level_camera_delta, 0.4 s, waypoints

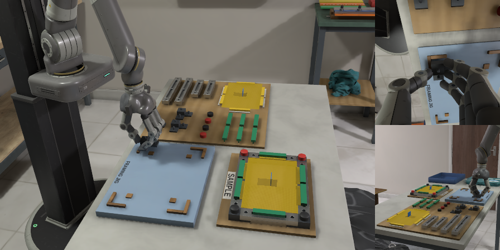R -184 710 1147, 5 100 -1, 94 -5 -33, 25, tips 0 -23 175, 30 22 177, 0 25 178, -30 18 176. Camera 782, -3 50 86, 100 5 0

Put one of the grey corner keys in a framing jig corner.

R500506500499500500485t500509497i500495499m500491498r500501501
